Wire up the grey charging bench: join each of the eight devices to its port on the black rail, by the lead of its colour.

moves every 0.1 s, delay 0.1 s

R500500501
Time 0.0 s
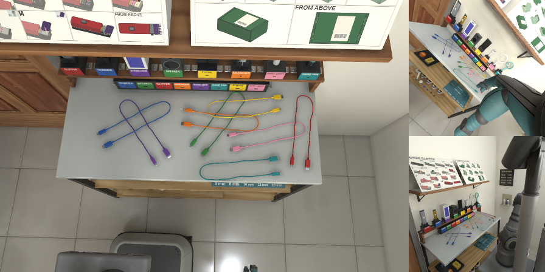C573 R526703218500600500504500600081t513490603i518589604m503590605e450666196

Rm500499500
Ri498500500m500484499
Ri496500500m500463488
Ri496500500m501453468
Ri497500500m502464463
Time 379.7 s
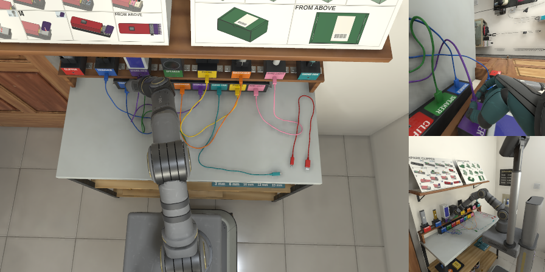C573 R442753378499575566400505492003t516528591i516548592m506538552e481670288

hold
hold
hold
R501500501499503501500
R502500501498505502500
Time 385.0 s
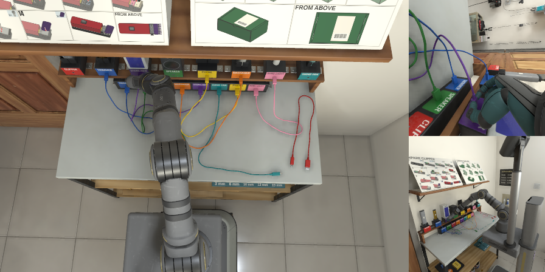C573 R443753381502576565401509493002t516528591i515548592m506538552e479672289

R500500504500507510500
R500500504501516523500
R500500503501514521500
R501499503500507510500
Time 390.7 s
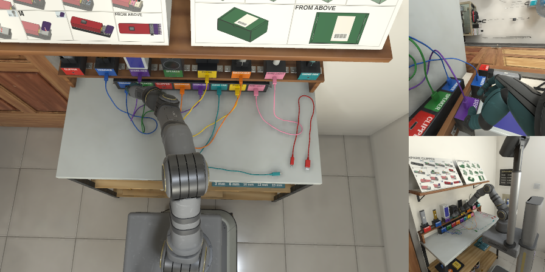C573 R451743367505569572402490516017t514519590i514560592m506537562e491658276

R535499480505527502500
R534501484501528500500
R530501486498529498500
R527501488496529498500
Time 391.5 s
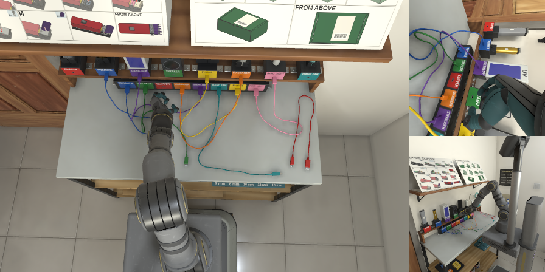C573 R474744354552571548436495577017t514519590i514560592m506537562e480651263

R523502489492524501500
R522502489494519501500
R522501489496512501500
R520501490
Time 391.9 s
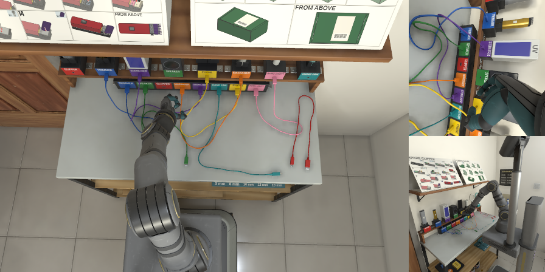C573 R483745349561574527458501591017t514519590i514560592m506537562e477650261

R513501494
hold
hold
hold
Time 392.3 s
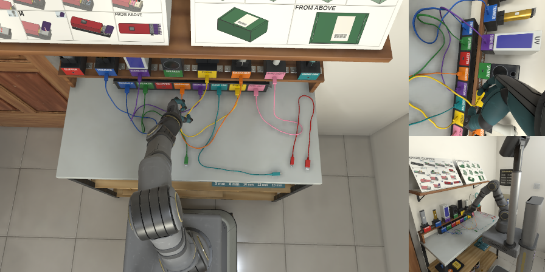C573 R486745348561575526459502591017t514519590i514560592m506537562e478650260

hold
hold
R501500501
R501500502
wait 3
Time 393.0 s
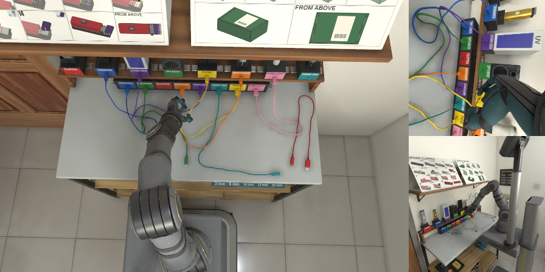C573 R486745348561575526459502591017t514519590i514560592m506537562e478650261

B500499500
B502490500
B504475500
B506460499
B507450499
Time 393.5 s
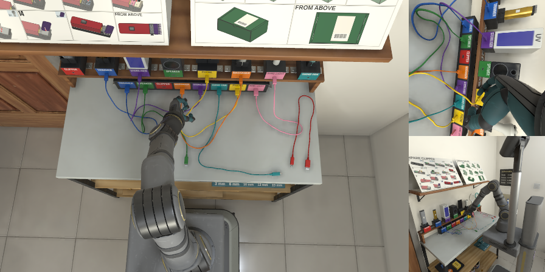C573 R493745349562574526459502591017t514519590i514560592m506537562e488650262

B508448499
B507453499
B505465499
B503480499
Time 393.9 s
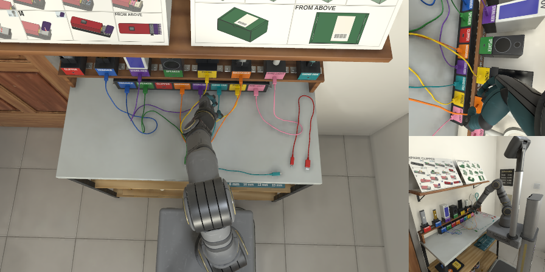C573 R516745352561575526460502591017t514519590i514560592m506537562e508650264

hold
hold
hold
hold
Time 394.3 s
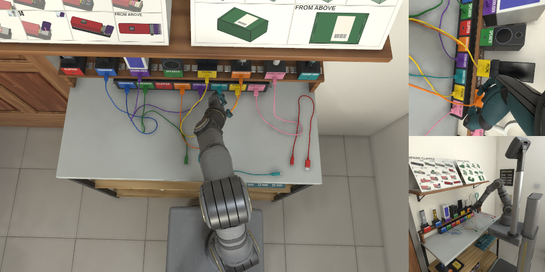C573 R518745352562575526460502591017t514519590i514560592m506537562e510650265

hold
hold
hold
R514500494
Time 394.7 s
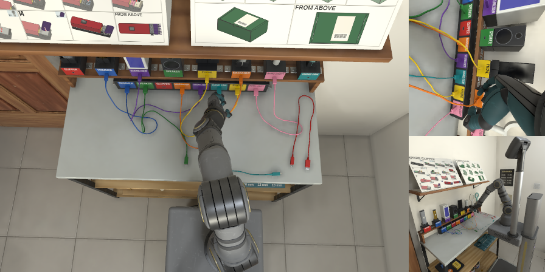C573 R518745352562575526460502591017t514519590i514560592m506537562e510650265

R528500487500502500500
R539500482501510499500
R542500481503519499500
R542500482504526498500
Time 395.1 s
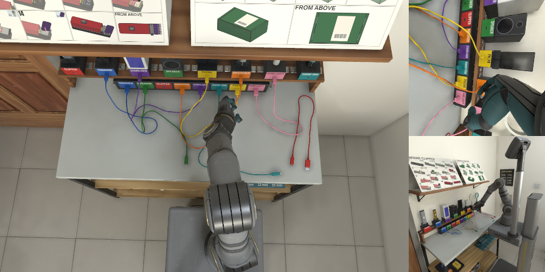C573 R531745346565574520470500595017t514519590i514560592m506537562e513649262

R540500482504528497500
R538500483503528497500
R536500483502528497500
R535501485501528497500
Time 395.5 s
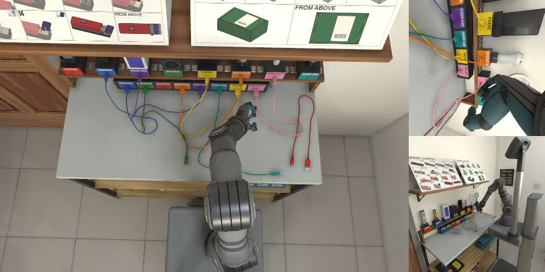C573 R546745339570571498507496600017t514519590i514560592m506537562e512650264

R533501485501528496500
R532501486501528497500
R532501486500528497500
R532502486500527498500
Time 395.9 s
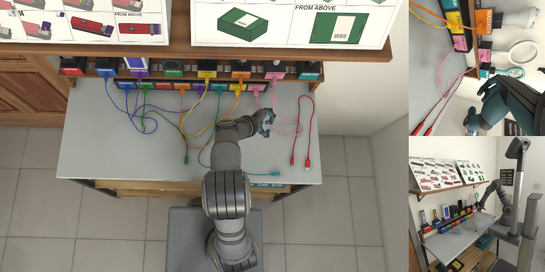C573 R558746333568569473542494590017t514519590i514560592m506537562e511653271

R532503486500527499500
R532504486500528499500
R532505486499528500500
R531506486499528500500
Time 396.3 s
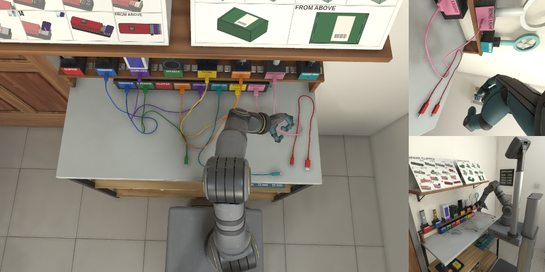C573 R570747326554568450572494569017t514519590i514560592m506537562e513657279

R531508486500527501500
R531511486500527501500
R531515486500527502500
R529520487500528502500
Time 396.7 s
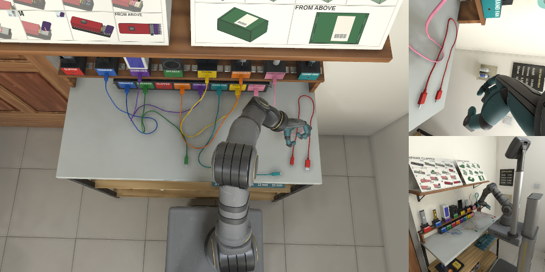C573 R581751320531568434592495539017t514519590i514560592m506537562e518665288

R527524488501528502500
R524530489501527502500
R521534490502526502500
R518535492502524502500
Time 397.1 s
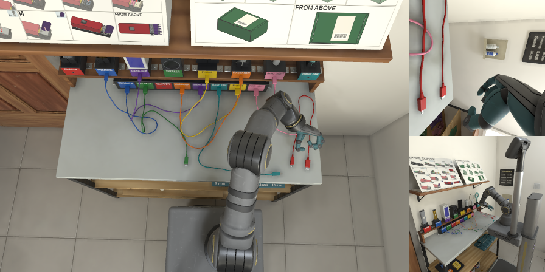C573 R589762316504569428600498503017t514519590i514560592m506537562e529677296

R515533493502521502500
R512529494502514502500e525527505
R510523495e519517501
R506513497e510508500
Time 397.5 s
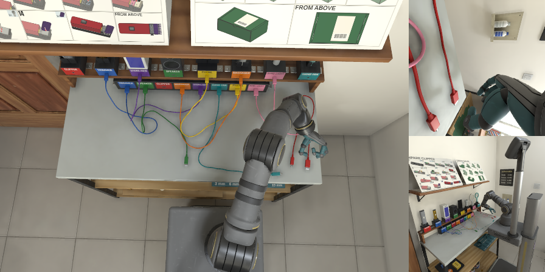C573 R593774314487571430599500483017t514519590i514560592m506537562e538688299

Re503502500
hold
hold
hold
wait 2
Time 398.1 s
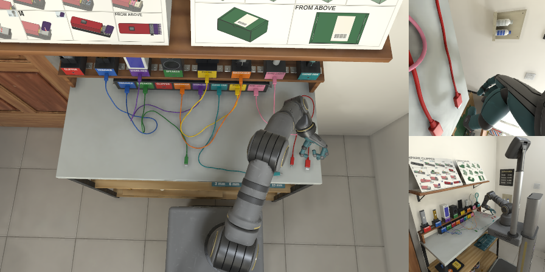C573 R594775313488571431599500483017t514519590i514560592m506537562e539689299

hold
R499507497
R498515494
R498521494499501499500
R499522496
R500519498
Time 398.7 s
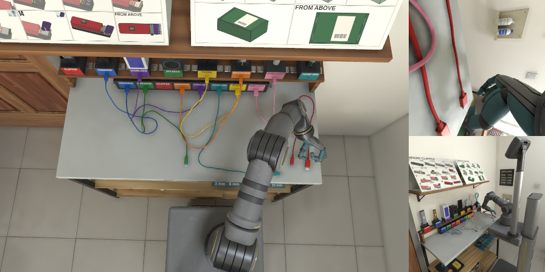C573 R593781312488571430598500482017t514519590i514560592m506537562e539693300

R500514499
R500507500
hold
hold
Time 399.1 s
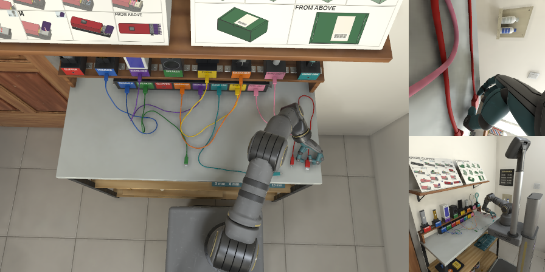C573 R593785311488571430598499482017t513519590i514560591m506537562e540696301

R500502500t500502500i500497500
Rt501504500i501495500
hold
Rt501504500i501495500
R499502501i501495500
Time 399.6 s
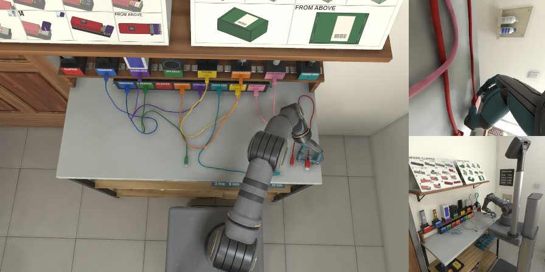C573 R594785311488571430598499482013t514522590i514557591m506537562e540696301

hold
Rt501502500i501495500
Rt501502500
Ri501495500
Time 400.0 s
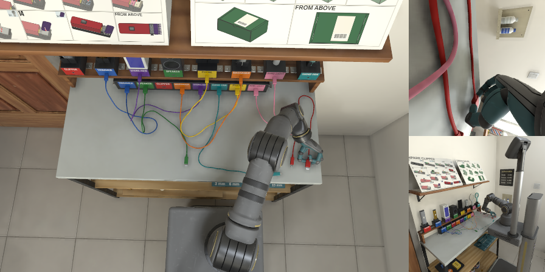C573 R594785311488571430598499482008t514524590i515554591m506537562e540696301

R499500500500499501500t501503500i501495500
R499486501500498501500t500501501i500497501
R498469502499496501500t501506498i501494497m500500499
R497458505497488501500t501514493i502488492m500500497
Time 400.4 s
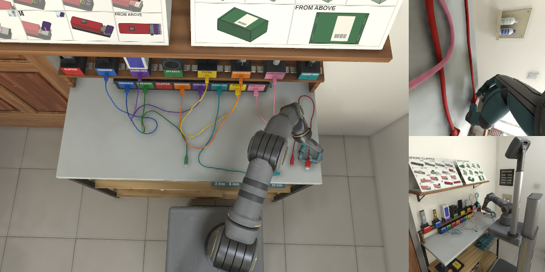C573 R594780312489571430599500485006t514525591i515551592m506537562e539691300

R495458508494479501500t501512494i502489493
R494462511492474500500t501510495i502491495m500500497
R493464513492472499500t501510496m500500497e474470491
R493467514492472499500e474472489
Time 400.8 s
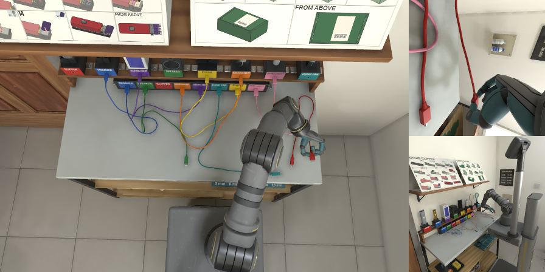C573 R592765315512564424599500515005t515526590i515551592m506537558e531678297

R493468514492472498500m500500497
R493470514492472498500
R494471515493472497500
R494471515493472496500m500500498
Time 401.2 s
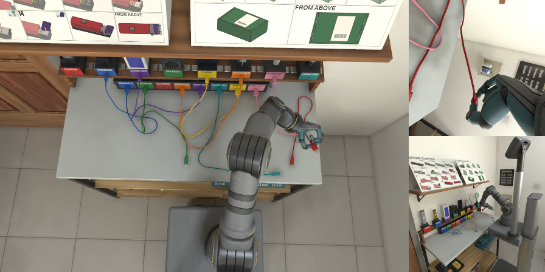C573 R590753321542556428586501551005t515526590i515551592m506537555e523668291

R495471515493472495500
R496471515493472495500
R497472515494472494500m500501499
R498472515495472494500
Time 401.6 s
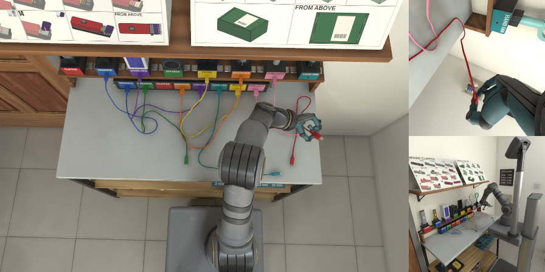C573 R589742327569547445562501579005t515526590i515551592m506537554e519660283

R499472515495473493500
R500471515495473492500
R500472515496473491500
R501472513497472491500
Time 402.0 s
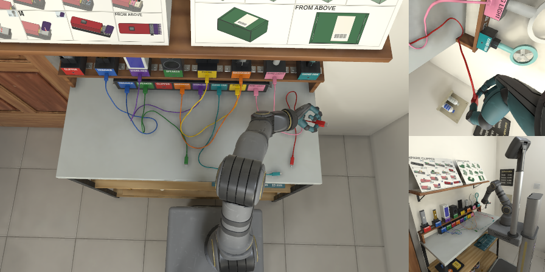C573 R590731334589536471530502595006t515526590i515551592m506538553e518654273

R502472512498472491500
R503472509498472490500
R503471507499473489500t501511495i502490495m500500499
R503471505500472489500
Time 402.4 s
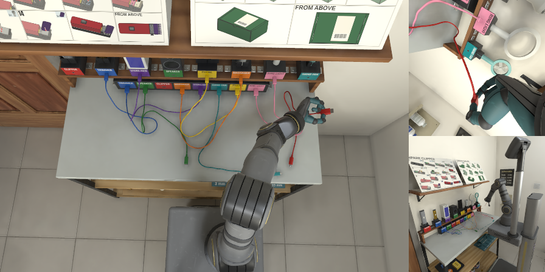C573 R591719339597523504495503600006t515526590i516551592m506538553e521649262

R504471503502472489500
R505471500503472489500
R504471499503472489500t502512494i501487493
R503470497504473490500t502514492i501486491
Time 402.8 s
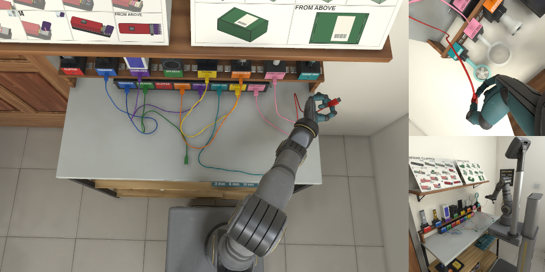C573 R592708340592509539460502592005t515527590i518551592m506538552e524646253

R502470496505473490500t502516491i500484490
R500470495507472490500t503518489i499483488
R499470495508472491500t503520488i502481487
R496469494508472492500
